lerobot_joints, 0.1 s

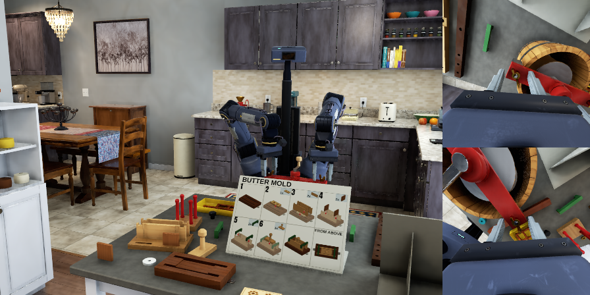R joints -11 50 35 64 -41 87 -7, 533 -5 234, -1 1 -100, 80 -60 -1, 51. L joints -13 38 -12 65 -13 79 15, 569 220 234, 0 0 -100, 17 -99 0, 51. Torso joints 481. Base. Camera 2261 248 669, -95 -26 -18, -26 97 0
{"right_j1.pos": -10.9, "right_j2.pos": 49.9, "right_j3.pos": 34.7, "right_j4.pos": 64.4, "right_j5.pos": -41.2, "right_j6.pos": 87.3, "right_j7.pos": -7.2, "right_grip.pos": 46, "left_j1.pos": -12.7, "left_j2.pos": 37.6, "left_j3.pos": -12.0, "left_j4.pos": 65.5, "left_j5.pos": -12.8, "left_j6.pos": 78.8, "left_j7.pos": 15.4, "left_grip.pos": 46, "t1.pos": 480.7, "forward.pos": 0.0, "left.pos": 0.0, "turn_left.pos": 0.0}

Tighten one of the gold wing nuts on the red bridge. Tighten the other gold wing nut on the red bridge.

{"right_j1.pos": -10.9, "right_j2.pos": 49.8, "right_j3.pos": 34.7, "right_j4.pos": 64.5, "right_j5.pos": -41.1, "right_j6.pos": 87.2, "right_j7.pos": -7.3, "right_grip.pos": 10, "left_j1.pos": -12.6, "left_j2.pos": 37.5, "left_j3.pos": -11.9, "left_j4.pos": 65.6, "left_j5.pos": -12.8, "left_j6.pos": 78.8, "left_j7.pos": 15.3, "left_grip.pos": 10, "t1.pos": 480.7, "forward.pos": 0.1, "left.pos": 0.0, "turn_left.pos": 0.0}
